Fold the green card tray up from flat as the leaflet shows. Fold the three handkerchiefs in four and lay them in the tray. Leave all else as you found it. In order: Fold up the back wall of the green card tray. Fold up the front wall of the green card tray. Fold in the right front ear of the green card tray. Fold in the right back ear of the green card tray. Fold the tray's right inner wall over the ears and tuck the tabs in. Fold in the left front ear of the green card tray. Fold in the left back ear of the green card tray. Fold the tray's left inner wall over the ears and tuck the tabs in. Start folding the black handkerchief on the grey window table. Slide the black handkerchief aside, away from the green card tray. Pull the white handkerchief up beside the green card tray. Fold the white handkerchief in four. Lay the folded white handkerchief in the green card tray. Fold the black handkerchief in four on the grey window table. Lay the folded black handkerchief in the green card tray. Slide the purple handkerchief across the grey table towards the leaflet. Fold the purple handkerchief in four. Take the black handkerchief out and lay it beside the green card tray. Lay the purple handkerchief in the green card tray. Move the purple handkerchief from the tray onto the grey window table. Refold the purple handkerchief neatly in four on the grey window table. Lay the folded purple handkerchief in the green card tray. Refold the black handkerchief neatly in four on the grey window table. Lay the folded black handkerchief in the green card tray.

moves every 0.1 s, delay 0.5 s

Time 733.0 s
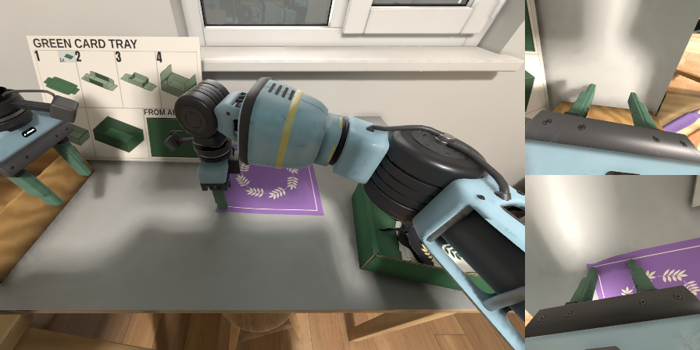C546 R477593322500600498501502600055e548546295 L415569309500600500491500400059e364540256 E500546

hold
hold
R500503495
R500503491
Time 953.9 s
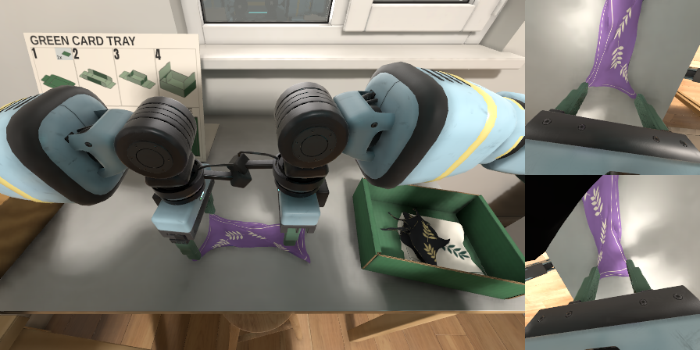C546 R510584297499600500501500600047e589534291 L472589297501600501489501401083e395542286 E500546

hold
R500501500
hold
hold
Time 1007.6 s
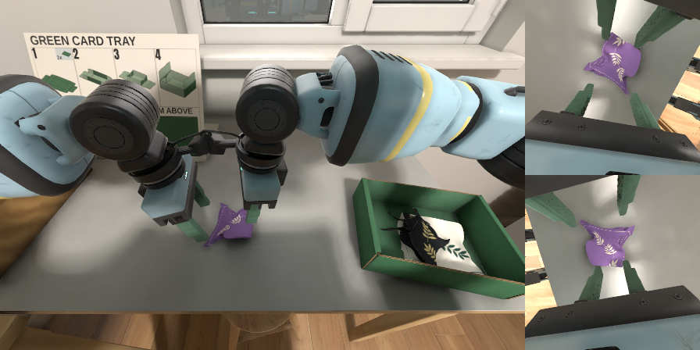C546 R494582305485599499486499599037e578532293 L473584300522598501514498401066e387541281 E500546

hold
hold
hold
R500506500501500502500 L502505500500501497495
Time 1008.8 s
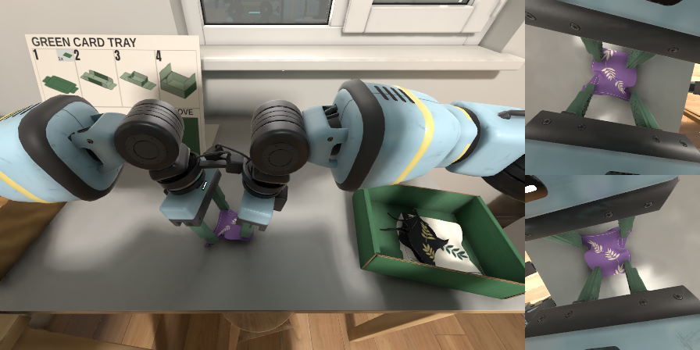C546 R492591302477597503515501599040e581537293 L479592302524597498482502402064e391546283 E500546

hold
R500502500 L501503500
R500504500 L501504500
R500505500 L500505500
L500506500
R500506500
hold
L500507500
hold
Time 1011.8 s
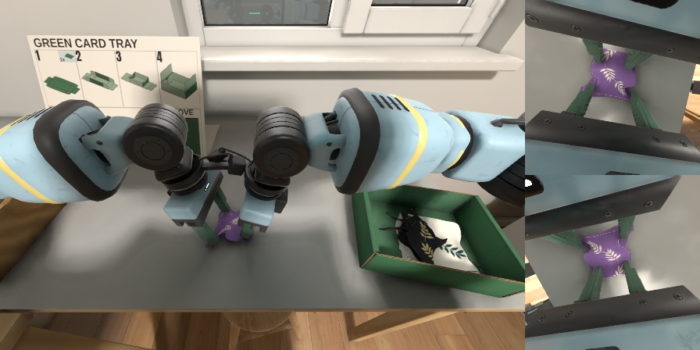C545 R492592303475597502515502599038e582539294 L479593303524597496482500402064e392548284 E500546

R504516500498499498504 L497516500
R505517500498499497500 L496517500497499503500
R505517501498499496505 L496517500497498504503
R506518501498499495500 L495517500496498505500
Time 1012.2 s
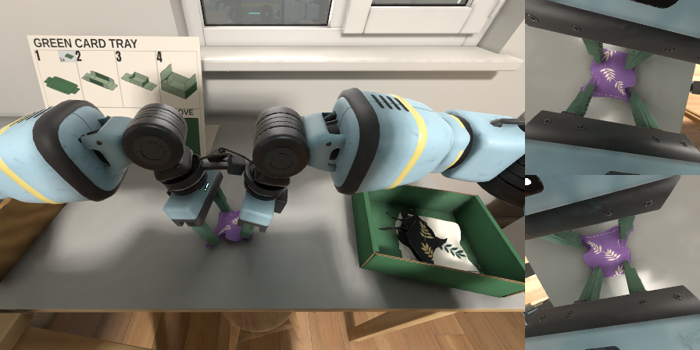C545 R492592303475597502515502599038e582539294 L479593303524597496482500402064e392548284 E500546

R506518501498499496504 L494518500496499505500
R507517501497499496500 L493518501497499505500
R506518501497500495503 L493517500497498505500
R506518501 L493517500
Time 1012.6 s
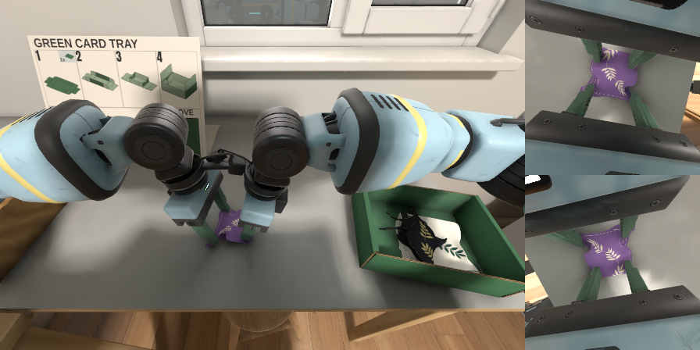C545 R492592303476597501513502599043e582539294 L479593303523597495482500402064e392548285 E500546

L494517500496499504500
R506517502497500497500
hold
hold
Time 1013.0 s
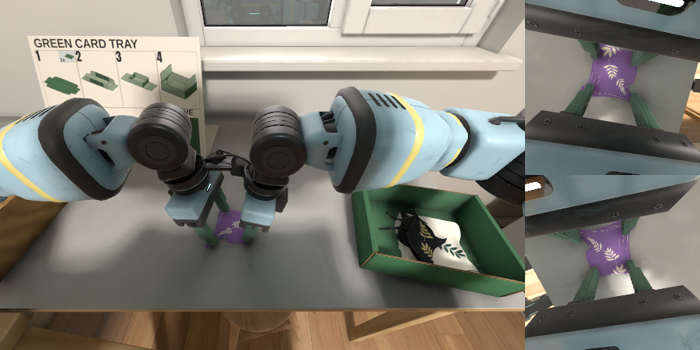C545 R493592303479598501511502599052e581539294 L478593303520598496483500401066e393547285 E500546

R505517503
hold
R505516504
R505515504
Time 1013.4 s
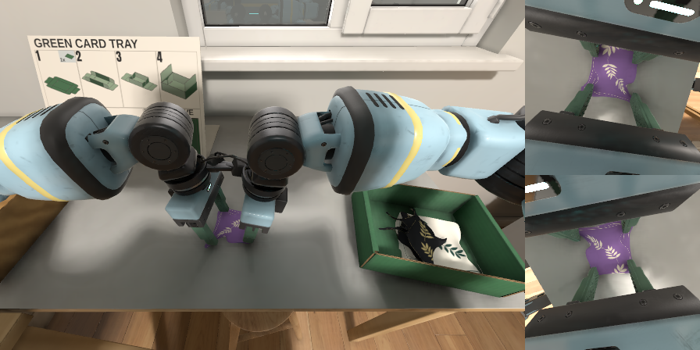C545 R493593303481598502511500599052e580538295 L478593303518598497483500401067e393546286 E500546

R504514503
R504512503
R503511503
R503510502497502499500
R503509502
R503508502497501499497
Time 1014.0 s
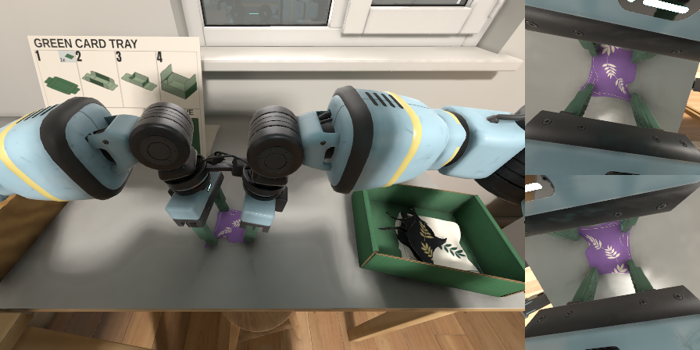C545 R494593303481598502510500599052e580538295 L478593303518598497483500401067e393546286 E500546

R503506502
R502505501
R501502501499503499500
R501500501500504499500
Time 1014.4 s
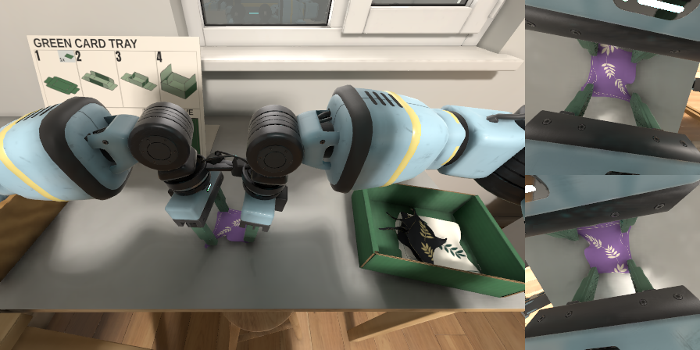C545 R494593303482598501511501599052e580538294 L478593303518598497483500401066e393546286 E500546

R500500502500504499500
R499501502500505499500
R498504501 L495517500
R499506501
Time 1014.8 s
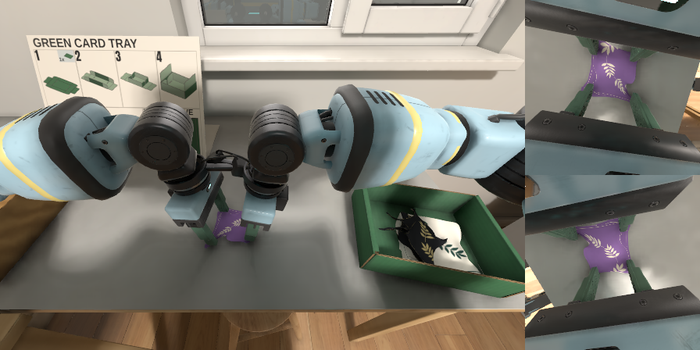C545 R494592303482598500511502599049e580538294 L478593303518598496483500401066e393546285 E500546

R499505502
hold
R499505502499500500503
R500505502499500500503
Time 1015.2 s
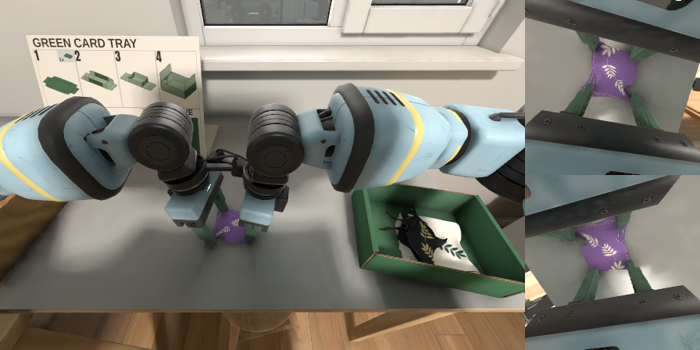C545 R494592303483599502518501598049e580537294 L478593303518598497483500401066e393546285 E500546

R500505502499500500497
hold
hold
R499507501
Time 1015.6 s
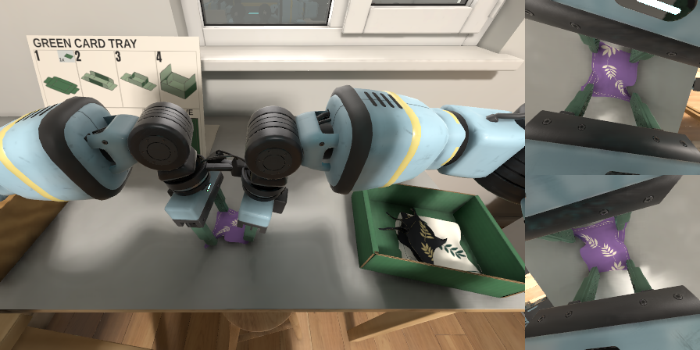C545 R494593303483599503519500598051e580538294 L478593303518598497483500401066e393546285 E500546

R499509501 L495517500497499502500
R500512501
R500514501498500500503
R500515501
R500516501
hold
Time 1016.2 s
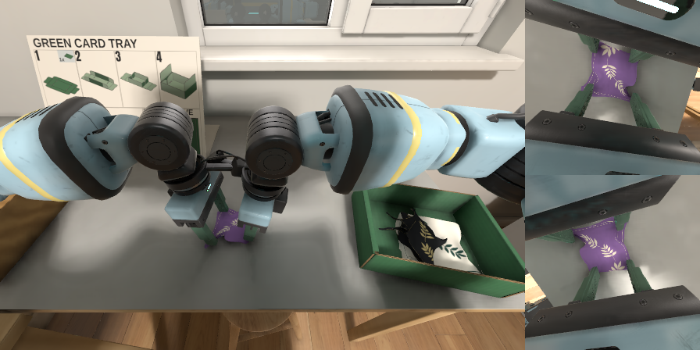C545 R494593303483599503519500598049e580538294 L478593303518598497483500401066e393546285 E500546

hold
R499517500
hold
hold
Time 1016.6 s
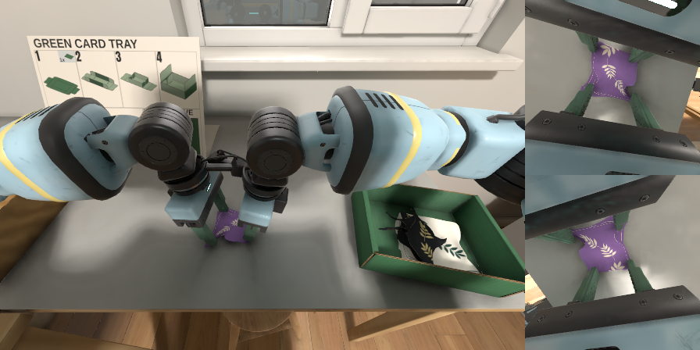C545 R494593304483598504519500598051e580538294 L478593303518598497483500401066e393546286 E500546

R500510500 L495517500497499502500
R500504499
R500500500499500500497
R499497500
R495494500499501503500
R492493499500502505500
R494497500500502504500
R497502501
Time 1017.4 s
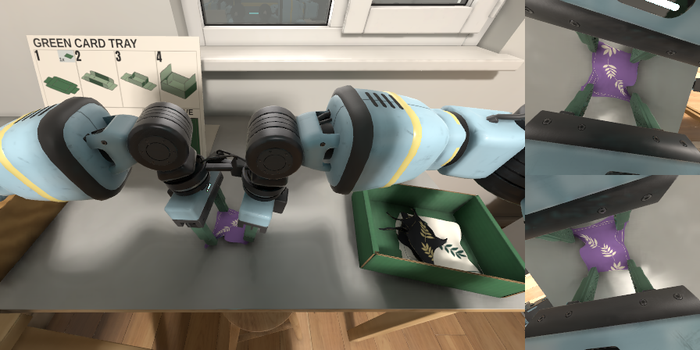C545 R494593303483599503519500598052e580538294 L478593303518598497484500401066e393546285 E500546

R499505502
R499505502
R499504501
hold
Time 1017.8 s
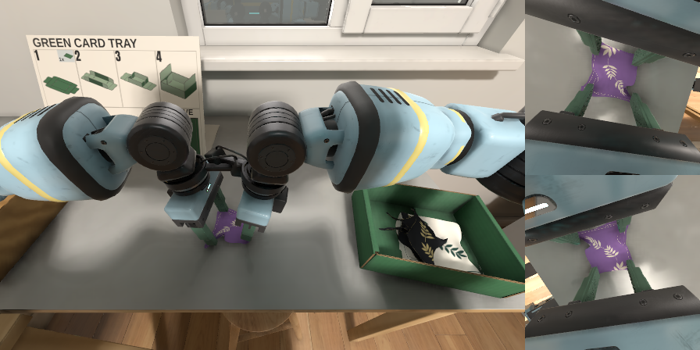C545 R493590302479598503520501598049e580538294 L478593303518598497484500401066e393546285 E500546

hold
hold
hold
hold
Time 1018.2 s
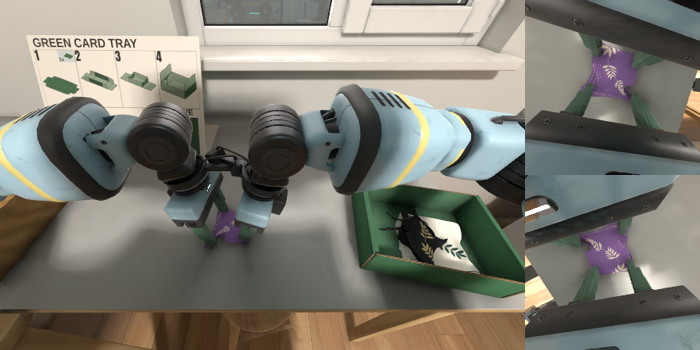C545 R492591302478598503521501598049e581539294 L478593303518598497484500401066e393546285 E500546

R499502503
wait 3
R498500503500500500500
R497500503501500500500
R498501503
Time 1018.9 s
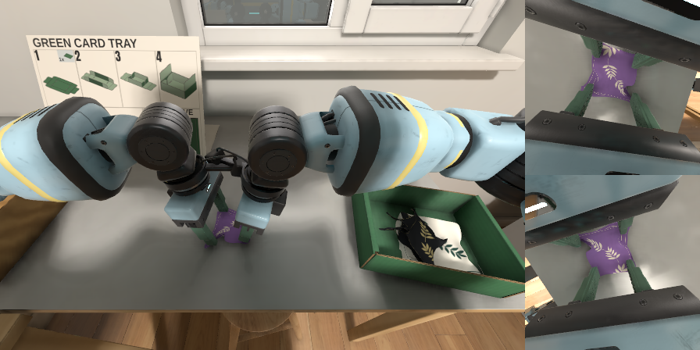C545 R492591302478598503521501598049e581539294 L478593303518598497484500401066e393546285 E500546

R499503502
hold
R500502501500500500497
R500501502500500500496
R499501502499500500510
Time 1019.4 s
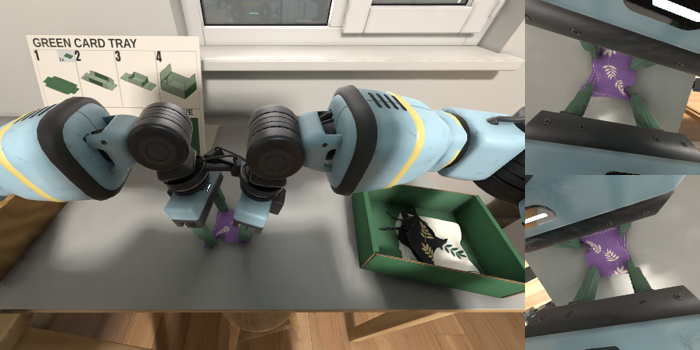C545 R491591303478597504521500598049e580539294 L478593303518598497484500401066e393546285 E500546

R499501502499500500503
hold
hold
hold
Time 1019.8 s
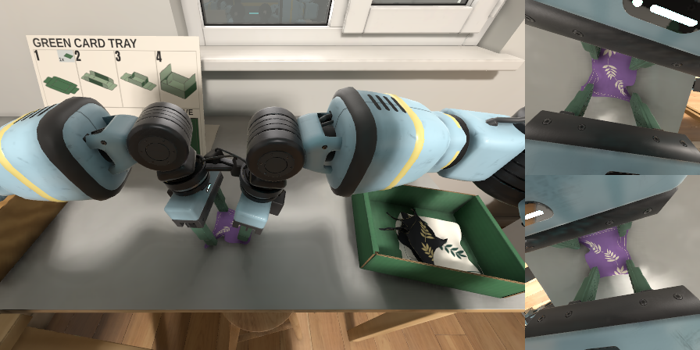C545 R491592303478597505521500598048e580539294 L478593303518598497484500401066e393546285 E500546

R499503501
R499506501
R499508501
R500510501
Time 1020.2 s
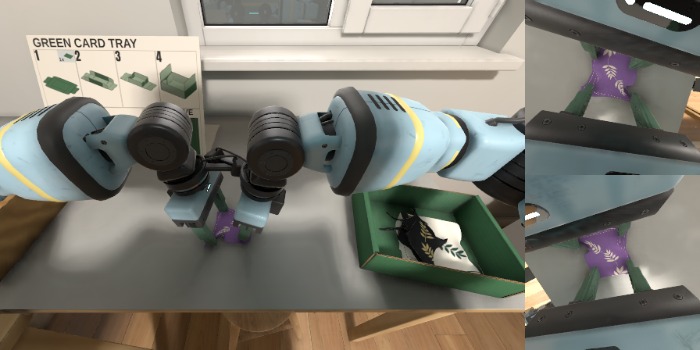C545 R491592303478597504521501598048e580539294 L478593303518598497484500401066e393546285 E500546

R500513501
R500515501
R500516501
hold
hold
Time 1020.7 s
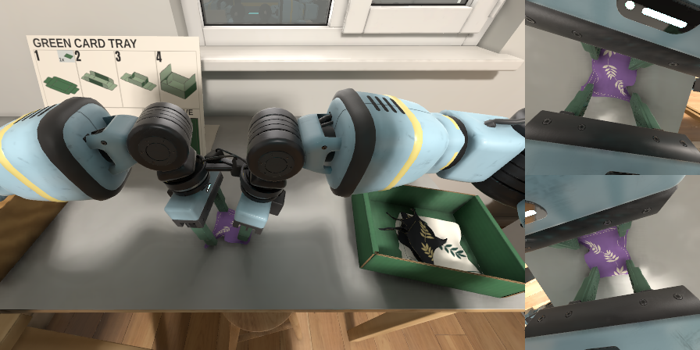C545 R491592303477597504521501598048e580540294 L478593303518598497484500401066e393546285 E500546

hold
L495518500
R500517501499500499500 L495518500498499502500
hold
L495517500
R500518501
hold
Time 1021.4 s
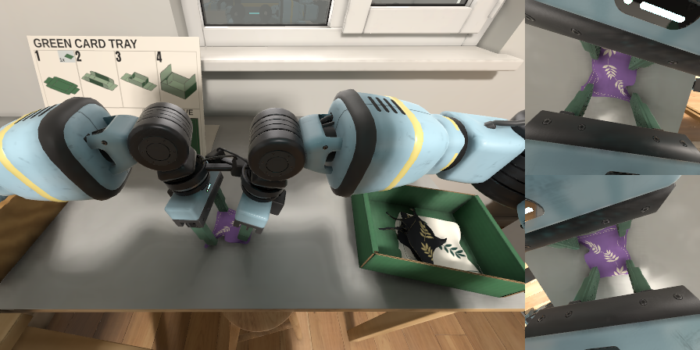C545 R491592303477597504521501598048e580540294 L478593303518598497484500401067e393546285 E500546

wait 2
R501518501499499498500 L494518500
R502519501499499498504 L492519501498499503503
R503519501499499497500
R504520500499498496503 L493520501
R505520500499498495500 L493520501498499503500
R506520500499498495504 L493519501498499504500
R507520500499498494500 L493519501498498504500
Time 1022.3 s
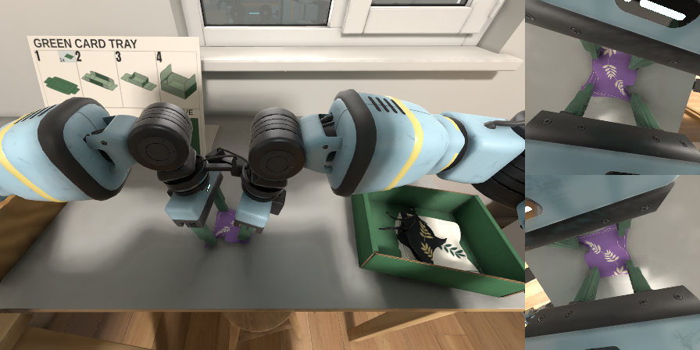C545 R491592303477597504521501598048e580540294 L478593303518598497484500401067e393546285 E500546

R507520500499498494503 L493520500498498504503
R508521501499499494500 L493520500498499504503
R508520501499499494503 L493519500498499504500
R509520501499499494500 L494520501498499504500
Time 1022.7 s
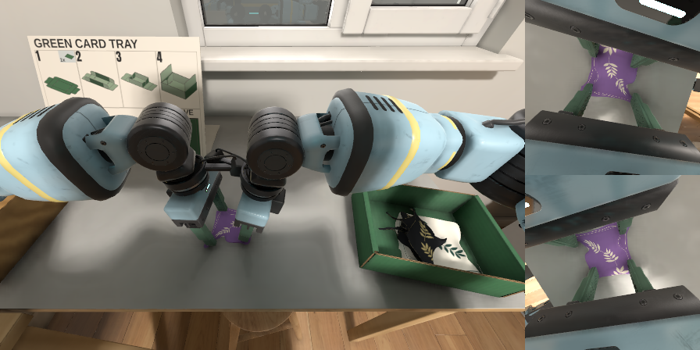C545 R492592304479598503518501598052e580540295 L477593303518598497485500401069e393546285 E500546

R509520501499499494503 L494520500498499504500
R509521501499499494500
L493519500498499503500
hold
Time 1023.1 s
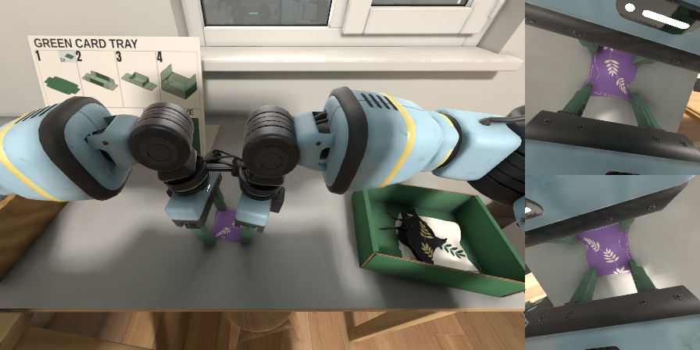C545 R492593303482598502516501599056e579539295 L477593303516599498486500401070e394546286 E500546

R508520501500499496500
hold
L494519500498499503500
hold
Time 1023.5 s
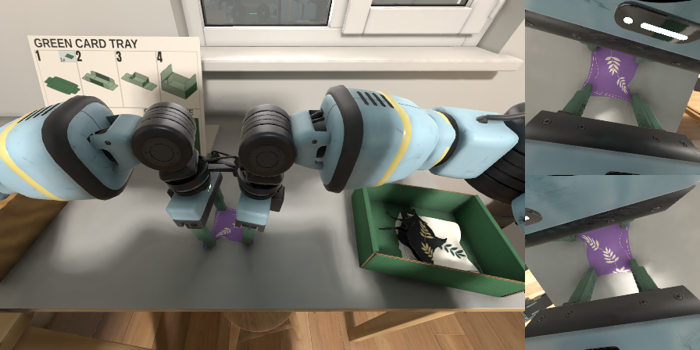C545 R493593303486599501515501599060e578539295 L477593303514599498487500401070e394546286 E500546

R507520501500500496503 L494519500498499503503
R509521501 L494520500
R510521501500499496505 L494520501498499503504
R511521501499498496500
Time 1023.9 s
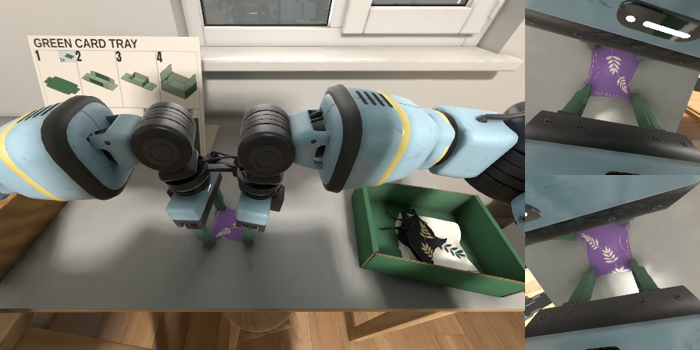C545 R494593303487599501514501599060e578538295 L477593303514599498487500401071e394546286 E500546

R511521500499498495505 L494520501498499504504
R511521501 L493521501
R511522501499499495506 L493520501498498504505
R511522501499498494500 L492520501
R511521501499498494503 L492521501498499504503
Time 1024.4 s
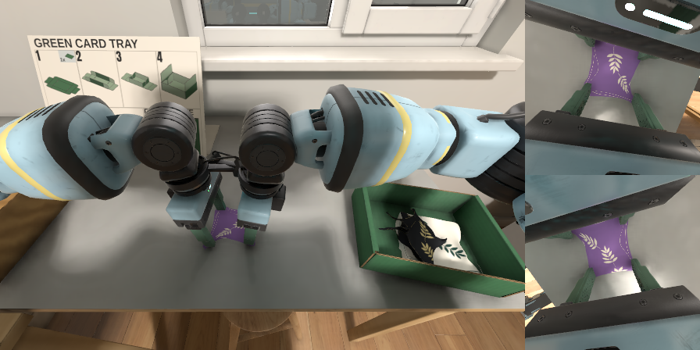C545 R495593304487599501514501599065e578538295 L476593304513599498488500401073e394546286 E500546

hold
R509521501499499496500 L492520500
L492520500498499503500
hold
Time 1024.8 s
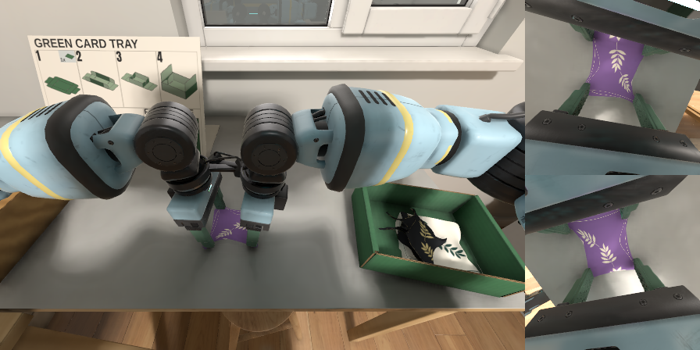C545 R496593304489599501513501599073e578538295 L476593304511599499489500401078e395545287 E500546

hold
R508521501499500496503 L493520501498500503503
R509522501499500495500 L493521501
R509522501499499494505 L493521501498499503505
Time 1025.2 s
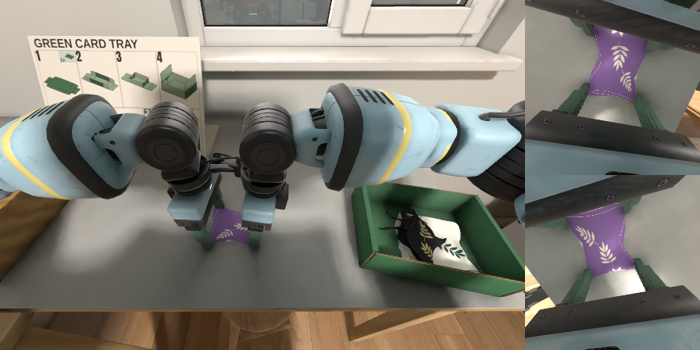C545 R497593303491600500511501599075e578538295 L476594304510600499489500401079e395545287 E500546

R509522501498499494500
R508522501498499495505 L493522501498499503506
R508522501499499496500
R508522501499499496506 L493521501497499504505
hold
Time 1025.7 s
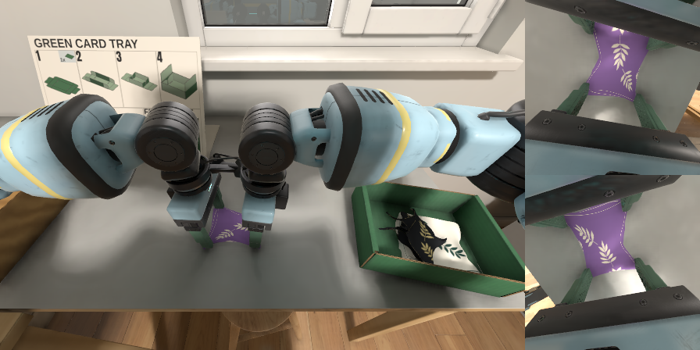C545 R497593303493600500511501599077e578538295 L475594304509600499489500401080e395545287 E500546

R507522500499498496503 L493522501498498503504
L493522501497498503500
hold
hold
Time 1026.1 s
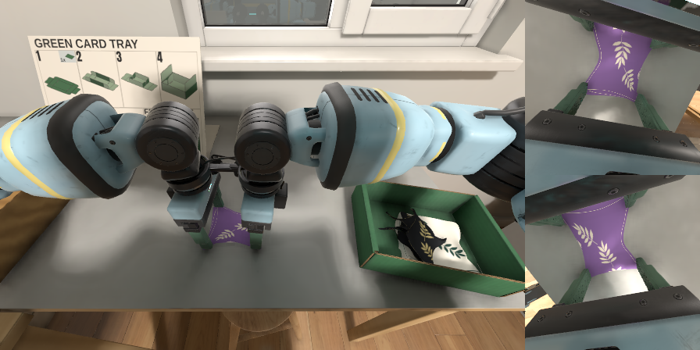C545 R498593303495600500510501599082e576537295 L475594304509600499490500400086e395545287 E500546

R506522501 L494521500
R505522501 L494521500497499503490
R505521501 L494520500497500503490
R504520501499499497497 L495519500497500502505
